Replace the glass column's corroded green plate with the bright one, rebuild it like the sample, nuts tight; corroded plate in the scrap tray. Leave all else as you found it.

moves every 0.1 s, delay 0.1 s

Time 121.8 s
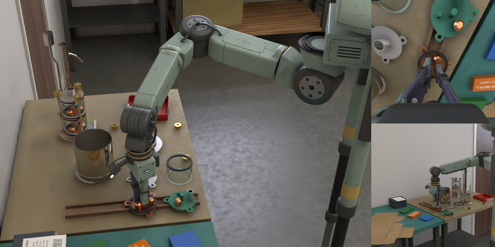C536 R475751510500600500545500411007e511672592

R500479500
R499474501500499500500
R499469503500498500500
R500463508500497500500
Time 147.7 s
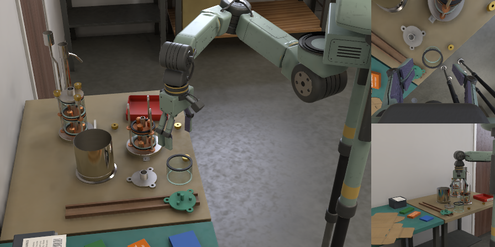C536 R498731544500600500559499581087e537673626

R502533497499493500500
R501521499
R500511500500499500500
hold
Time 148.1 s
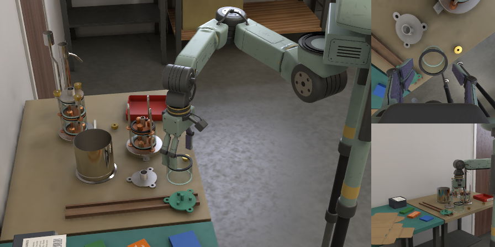C536 R499741544501600500554500584087e537679626

hold
hold
R500506501
R500512501
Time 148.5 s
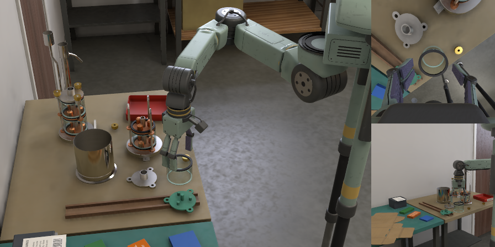C536 R499743544500600500553500585087e536680626

R500517501
R499519500
R500518500
R500514500
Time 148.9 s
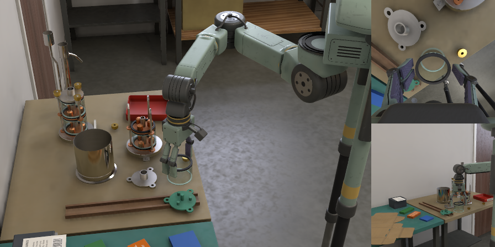C536 R499751544501600500553500585087e536684626

R500507500
hold
hold
R500500500500500500482
hold
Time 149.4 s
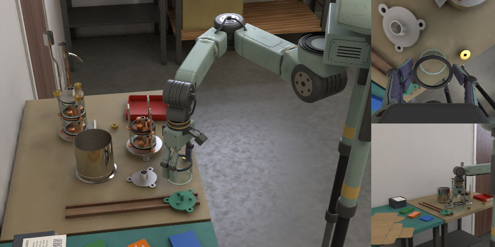C536 R499752544500600500553500585087e536685626

hold
hold
hold
hold
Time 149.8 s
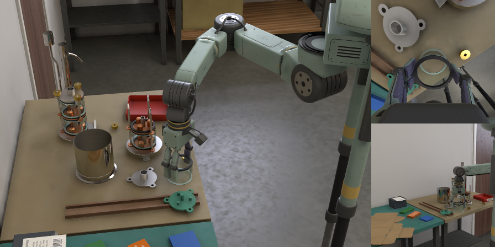C536 R499753544500600500553500585074e536685626

hold
R500500500500500500492
hold
hold
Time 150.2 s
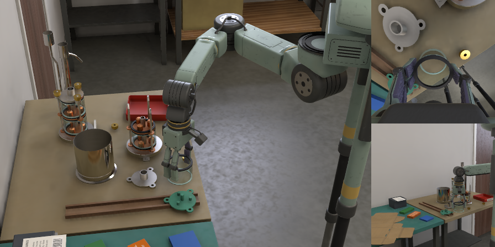C536 R499752544500600500553500585074e536685626

hold
hold
R500496500500500500504
R500490500
R500482500
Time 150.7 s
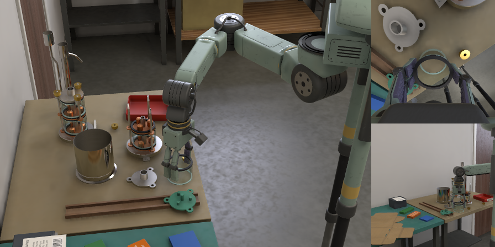C536 R499751544500600500553500585074e536684626

R500476500500501500500
R499466501500502500500
R498458503500503500500
R496453505500503500500e504480501
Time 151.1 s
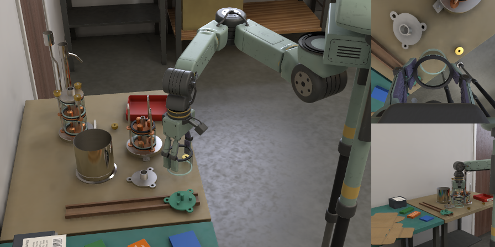C536 R499739544500600500555500583074e537676626

R494450508500503500500
R491450512500503499500
R487452517500504499500
R482461524500504500500
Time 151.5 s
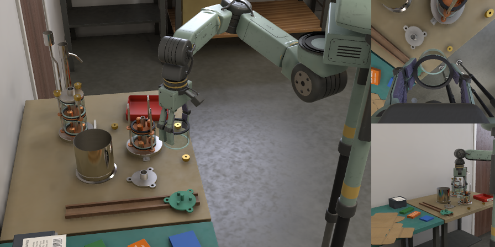C536 R495717548501600499559500581074e540667627

R477471531501504500500e514475502
R472483537501504500500e514477502
R469491541501503501500
R469498541500503501500
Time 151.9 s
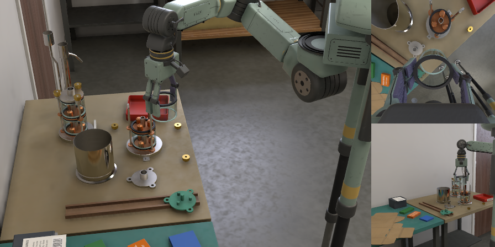C536 R484706562501600500564500577074e545660628

R471501539500503500500
R476504532501502500500
R482507524501502501500
R490509514
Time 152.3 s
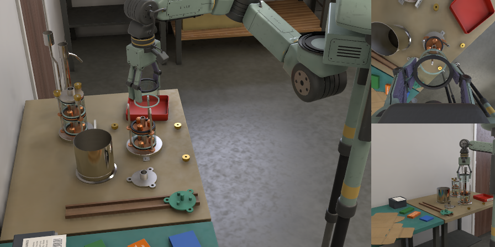C536 R473707576501600499566500575074e545662628

R496509506
R499505501
hold
hold
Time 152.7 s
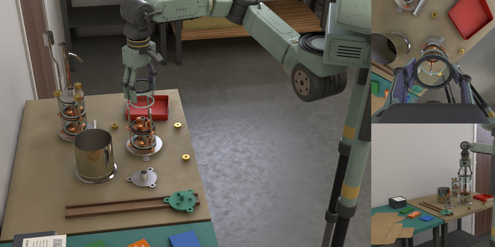C536 R470710580500600500567500574074e545664629

R500500500
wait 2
R500502499
R499505499
R499508499
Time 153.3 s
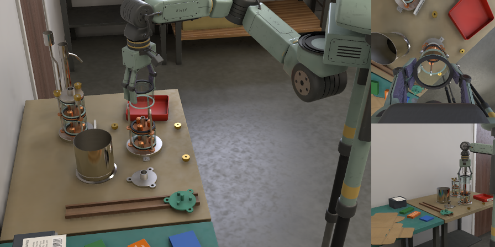C536 R470711579500600500567500574074e545664629

R500511500
R500517500
R500523500
R499527501
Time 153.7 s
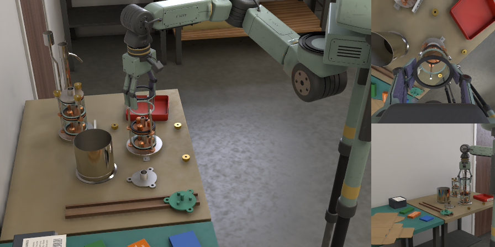C536 R471717579500600500567500575074e545667630

R497533501
R498526499
R499519499
R499514499
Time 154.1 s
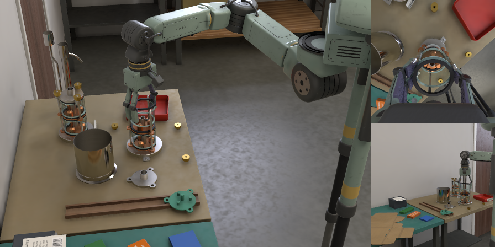C536 R471729580501600500567499574074e545673631

R499509499
hold
R499501499
hold
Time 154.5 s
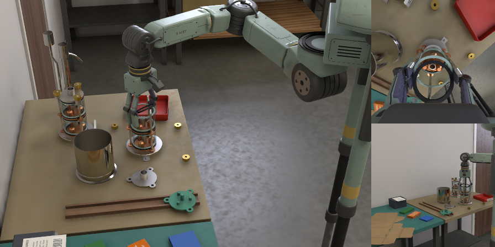C536 R471731579501600500567500574074e545674631

hold
R499501499500500501510
hold
hold
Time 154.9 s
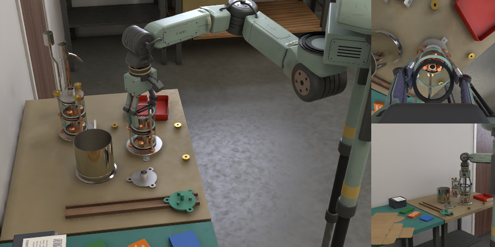C536 R470731579500600500567500574078e544674631

hold
hold
hold
R500497500
R500491500
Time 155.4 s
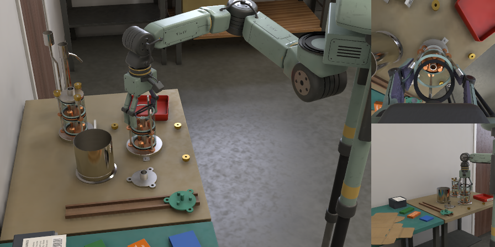C536 R470731579500600500567500574084e545674631

R500481500
R500470500
R500468500
R500472500
